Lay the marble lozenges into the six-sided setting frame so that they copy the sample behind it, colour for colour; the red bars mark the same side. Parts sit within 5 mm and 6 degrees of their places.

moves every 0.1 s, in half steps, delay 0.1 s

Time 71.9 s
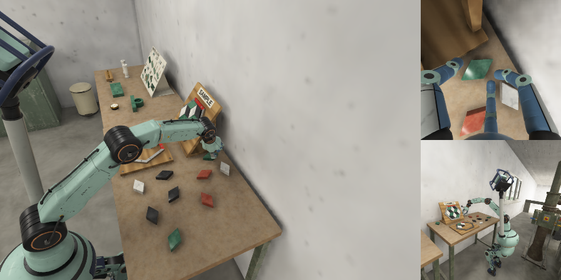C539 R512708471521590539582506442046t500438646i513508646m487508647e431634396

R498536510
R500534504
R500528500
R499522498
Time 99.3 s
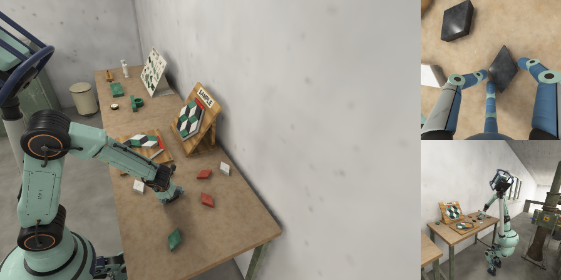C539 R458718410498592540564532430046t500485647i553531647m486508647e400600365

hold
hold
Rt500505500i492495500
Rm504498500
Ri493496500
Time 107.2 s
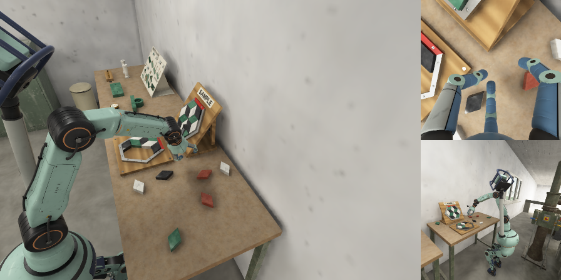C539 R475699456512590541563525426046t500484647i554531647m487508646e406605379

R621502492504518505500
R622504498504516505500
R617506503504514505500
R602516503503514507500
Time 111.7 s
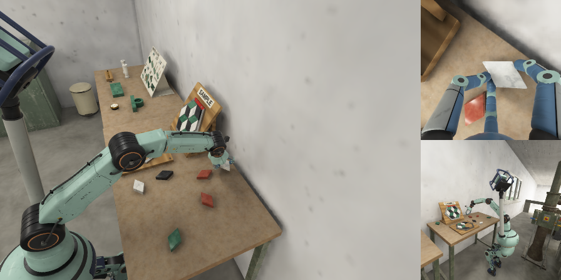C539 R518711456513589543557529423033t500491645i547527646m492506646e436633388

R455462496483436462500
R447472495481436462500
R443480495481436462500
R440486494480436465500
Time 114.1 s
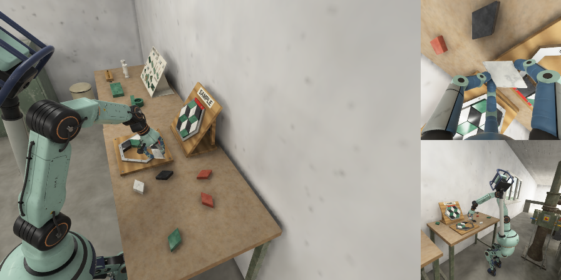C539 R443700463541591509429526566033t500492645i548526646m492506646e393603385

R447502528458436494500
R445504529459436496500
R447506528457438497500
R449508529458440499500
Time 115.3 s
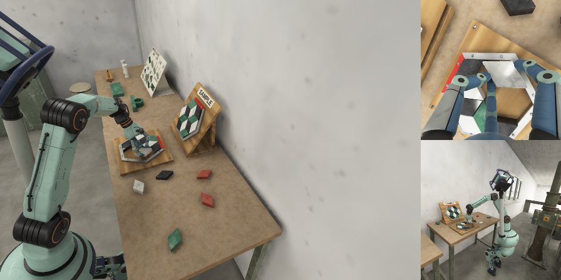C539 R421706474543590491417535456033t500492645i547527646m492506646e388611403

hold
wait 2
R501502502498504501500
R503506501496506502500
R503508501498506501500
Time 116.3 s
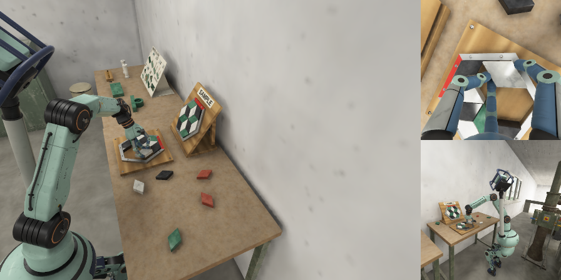C539 R422709475542590487415533459033t500492645i547527646m492506646e389613406

R501516502498502501500
R502514499496502500500
R501512497494500501500
R501508497
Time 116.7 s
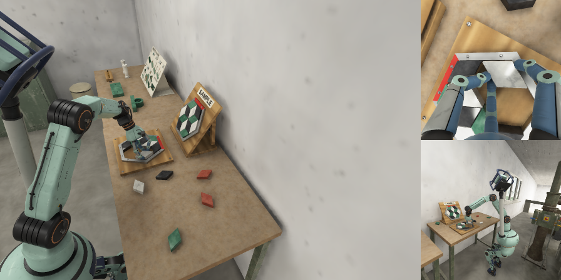C539 R422712475542590485415533459033t500492645i547527646m492506646e389614408

R501504497
hold
hold
Rt500495500i506503500m496502500
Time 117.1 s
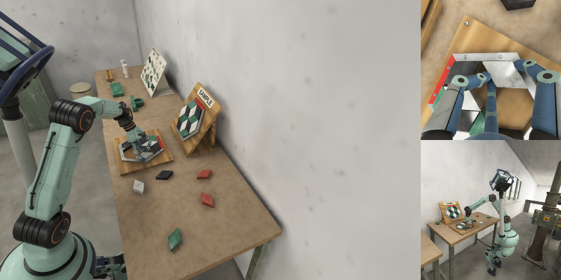C539 R422714474541590484415532458033t500492645i547527646m492506646e389615409

Ri508505500
Rt500495499i510506499m496503500
Rt500497500i505503499m496503500
Rt500500501i499500500m499501500
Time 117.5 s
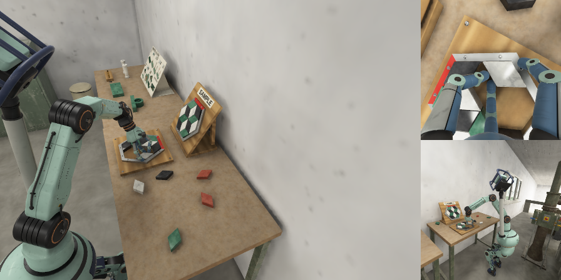C539 R422713474541590484415532458045t500487644i556532646m488508646e389615409

hold
Rt500500501m501499500
Rt500499501
Rt500498501m500499501
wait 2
R502476499
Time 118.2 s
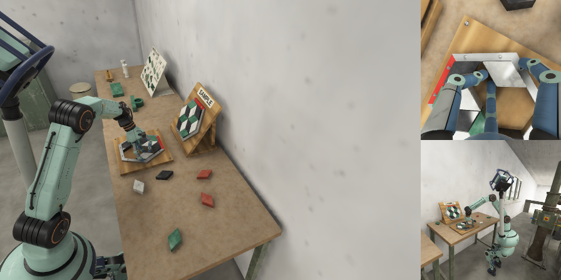C539 R422713474541590484415532458046t500485647i554531646m487508647e389615409

R502454499
R499464498
hold
hold
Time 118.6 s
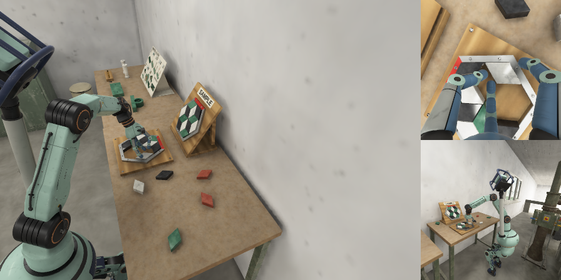C539 R422707474541590484415532458046t500485647i554531646m487508647e389613406

hold
R500486500t500487500i478487501m486507500
R504470494502502499500t500474500i482490500m478512499
R515466465513510494500
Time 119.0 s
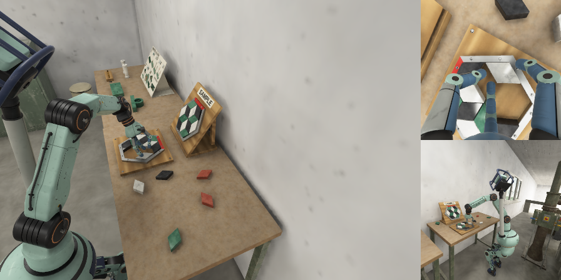C539 R422705474542590484415532458047t500478647i544525647m481511647e389613406

R528470431524522489500m488507500
R539480406531530491500i499499500
R545490395534532492500
R546496392532534494500
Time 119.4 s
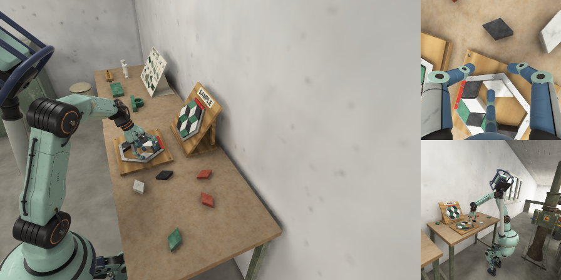C539 R429700458545589493412543480066t500459647i536521646m465520647e389604390

R545498390532536499500
R545500390529536502500
R548500391528536503500
R549500393527536506500
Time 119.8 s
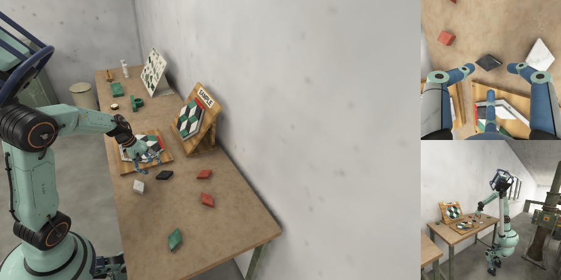C539 R440699434545589503412545515066t500459647i536521647m465520647e387596367

R548498391524536509500
R546498392521536513500
R546500392518538516500
R549500393516540517500
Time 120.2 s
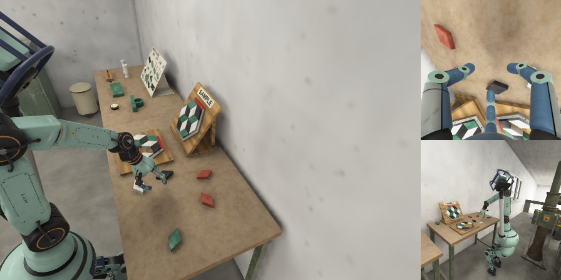C539 R450699410540591508417532546066t500459647i536520647m465520647e378593353

R551498392513540518500
R551498392510540522500
R551500392507540525500
R551502392503540527500
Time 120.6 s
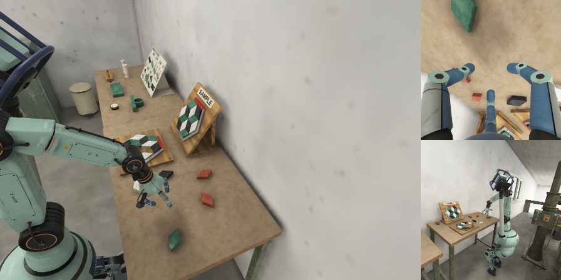C539 R461699384525596508435511575066t500459647i536520647m465520647e375593357

R550504395500540529500
R544512406497538528500
R538522422495532524500
R526528449493524518500
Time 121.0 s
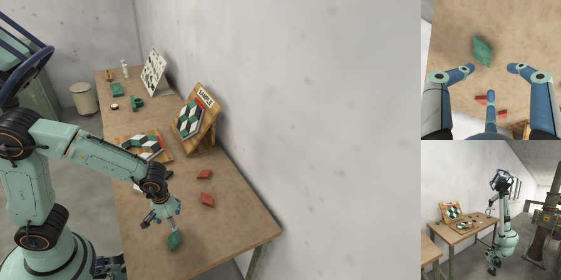C539 R469701365509599504455501589066t500459647i536520647m465520647e386595360

R516530471493518514500
R507522490497510508500
R501514497497504503500
R500506500
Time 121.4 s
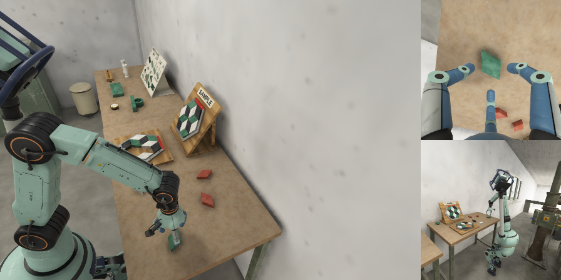C539 R472706359501600501465500594066t500459647i536520647m465520647e397598360

hold
hold
R500500500
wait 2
R500516500501500502500
R498532501
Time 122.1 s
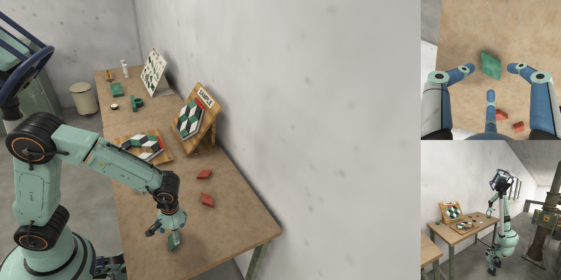C539 R472707359500600500465500594066t500459647i536520647m465520647e398598360

R500536500
R500534500
R500530500
R500522500
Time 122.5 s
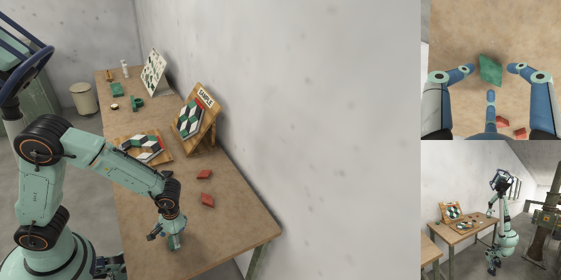C539 R472714359499600500465500594066t500459647i536520647m465520647e402600360

R500516500
R500510500
hold
hold
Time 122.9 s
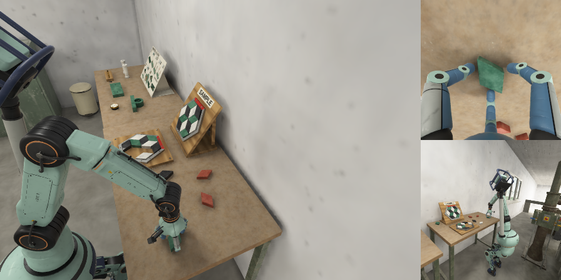C539 R472718359500600500465500594066t500459647i536520647m465520647e404601360

hold
Rt500512500i490494500m511494500
hold
Rt500512500i489494500m511494500
Rt500501499i498499499m502499499
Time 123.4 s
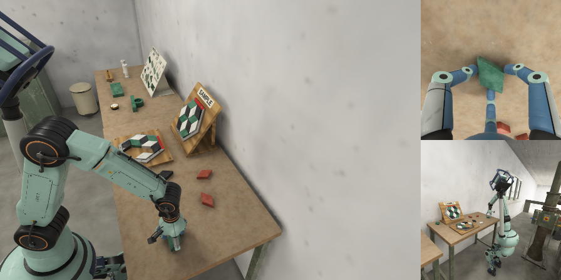C539 R472718359500600500465500594052t500467647i530517647m471517647e404601360

Rt500505498i493496497m508496497
R498502501t500509496i487493495m513493494
Rt500512496i484491494m516491494
Rm515492494
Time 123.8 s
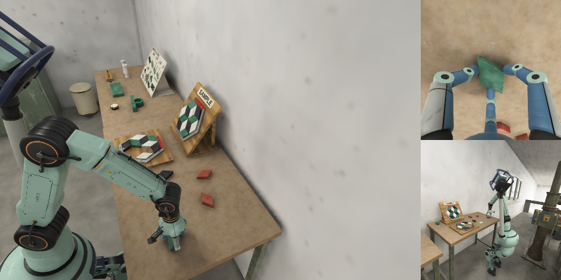C539 R472718359500600500465500594049t500468646i530517647m472515647e404601360

Rm515493495
Rt500510497
Rm515494495
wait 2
R500484500
R499464503501500497500
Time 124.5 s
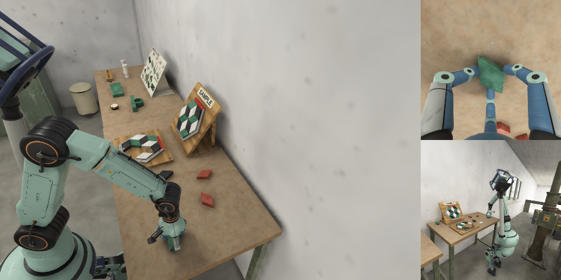C539 R472718359499600500465500594049t500469646i530517646m472515647e404601360

R490442522507490490500
R478432545513480481500
R463448575515474476500
R455472601514472476500
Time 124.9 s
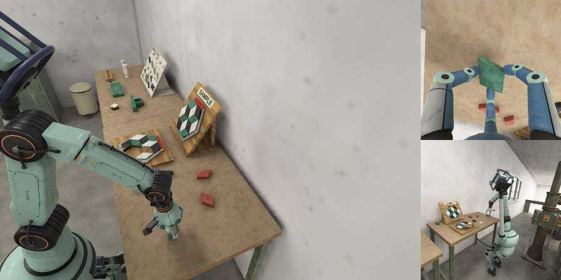C539 R468705369512599508454498589049t500469646i530516646m472515647e388595360

R452490613512470477500m515495495
R450498614508470479500
R450498614505472482500
R453498615504472485500
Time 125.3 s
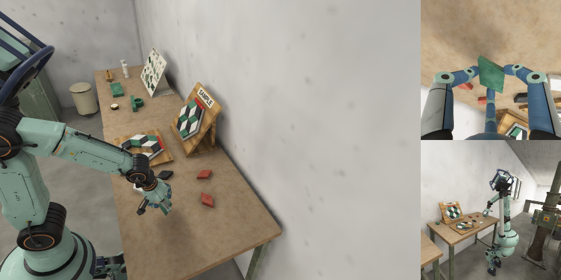C539 R459703391524596517437502578049t500469646i530516646m473516647e378594358

R453500617501472487500
R450500619498472490500
R452500618497470493500
R452500618494470496500
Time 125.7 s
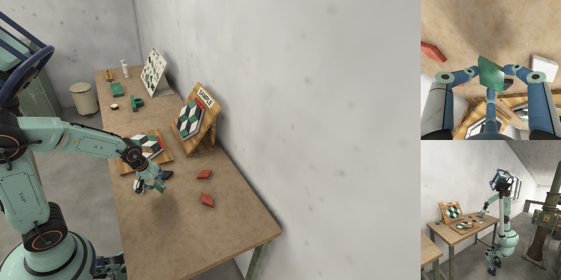C539 R448703416529594520423510563049t500469646i530516646m473516647e378593355

R451500620491472500500
R452500618488472503500
R454500619485470506500
R454500619484470509500
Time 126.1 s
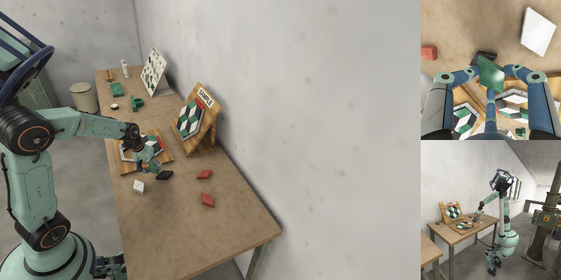C539 R437703445523596517410515541049t500469646i530516646m473516647e389597368

R454502619484470514500
R455502616483472516500i484493495m516495495
R459502606484474518500
R465504590484476518500
